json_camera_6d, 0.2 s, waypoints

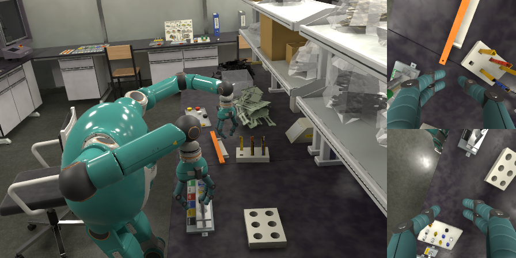R 5 211 984, 9 91 41, 88 -26 39, 42, tips 0 -30 146, 12 29 146, -12 29 147. L 167 25 1666, 8 90 43, 91 -24 35, 23, tips 0 20 146, 12 -20 147, -12 -20 146. Base. Camera 1702, -8 -91 -42
{"right": {"position": [0.005, 0.211, 0.984], "rotation": [-0.459, -0.332, 0.824, 0.884, -0.261, 0.388], "gripper": 0.042, "thumb": [0.000, -0.030, 0.146], "index": [0.012, 0.029, 0.146], "middle": [-0.012, 0.029, 0.147]}, "left": {"position": [0.167, 0.025, 1.666], "rotation": [-0.416, -0.359, 0.835, 0.906, -0.241, 0.348], "gripper": 0.023, "thumb": [0.000, 0.020, 0.146], "index": [0.012, -0.020, 0.147], "middle": [-0.012, -0.020, 0.146]}, "base": [0.000, 0.000, 0.000]}

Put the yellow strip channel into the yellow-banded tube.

{"right": {"position": [0.005, 0.212, 0.984], "rotation": [-0.459, -0.333, 0.824, 0.884, -0.260, 0.388], "gripper": 0.042, "thumb": [0.000, -0.029, 0.145], "index": [0.012, 0.029, 0.146], "middle": [-0.012, 0.029, 0.147]}, "left": {"position": [0.185, 0.022, 1.688], "rotation": [-0.630, -0.287, 0.722, 0.773, -0.320, 0.547], "gripper": 0.023, "thumb": [0.000, 0.020, 0.146], "index": [0.012, -0.019, 0.146], "middle": [-0.012, -0.019, 0.146]}, "base": [0.000, 0.000, 0.000]}
